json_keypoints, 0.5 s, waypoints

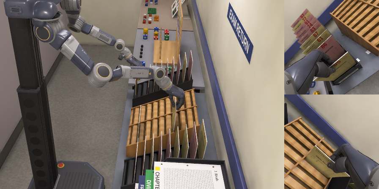R 676 -89 1000, 1 2 -100, 99 15 1, 0, tips 15 39 125, 20 52 126, 3 50 126, -12 48 122, -27 49 110. L 438 386 898, 0 0 -100, -99 11 0, 0, tips 15 -41 124, 21 -55 125, 4 -54 125, -13 -51 122, -28 -52 109. Base. Camera 546 -1626 2014, -3 85 -53, 100 5 3
{"right": {"points": [675.5, -91.1, 1120.2, 666.3, -90.8, 1000.2, 686.1, -87.7, 1000.3], "thumb": [14.9, 38.6, 124.7], "index": [20.0, 52.0, 125.8], "middle": [3.5, 50.3, 125.5], "ring": [-12.2, 48.3, 121.9], "little": [-27.1, 48.5, 109.6]}, "left": {"points": [438.1, 385.9, 1018.3, 428.1, 387.2, 898.3, 448.0, 385.1, 898.3], "thumb": [15.3, -41.3, 124.5], "index": [20.6, -54.8, 125.4], "middle": [4.1, -54.0, 124.7], "ring": [-12.8, -51.1, 122.4], "little": [-27.6, -51.8, 109.4]}, "base": [0.0, 0.0, 0.000]}

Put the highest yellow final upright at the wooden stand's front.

{"right": {"points": [675.6, -91.1, 1120.5, 664.2, -91.1, 1000.4, 688.4, -87.4, 1000.7], "thumb": [14.9, 34.5, 124.9], "index": [20.2, 56.2, 126.1], "middle": [3.5, 54.1, 125.5], "ring": [-12.1, 52.8, 122.0], "little": [-27.0, 52.7, 109.6]}, "left": {"points": [442.0, 386.4, 1049.0, 431.8, 388.0, 929.0, 451.8, 385.2, 928.9], "thumb": [16.3, -53.7, 120.0], "index": [20.3, -48.5, 123.0], "middle": [4.2, -52.7, 124.3], "ring": [-12.4, -48.3, 121.4], "little": [-27.5, -52.3, 109.2]}}
